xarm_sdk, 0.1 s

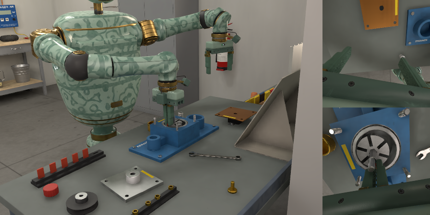R 487 18 82, 0 0 -100, 98 19 0, 4. L 420 362 212, 0 0 -100, -17 -99 0, 103. Base. Camera 1332 -673 491, -75 58 -31, 62 78 -4
right.set_servo_cartesian([487.1, 18.1, 82.5, 179.8, 0.0, 100.7])
right.set_gripper_position(29)
left.set_servo_cartesian([419.8, 361.8, 211.9, -179.9, 0.1, -9.6])
left.set_gripper_position(799)
base.move(0.0, 0.0, 0.0)

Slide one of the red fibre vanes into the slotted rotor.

right.set_servo_cartesian([486.6, 17.3, 81.9, 179.9, 0.0, 100.2])
right.set_gripper_position(145)
left.set_servo_cartesian([419.7, 361.6, 211.9, -179.8, 0.1, -9.6])
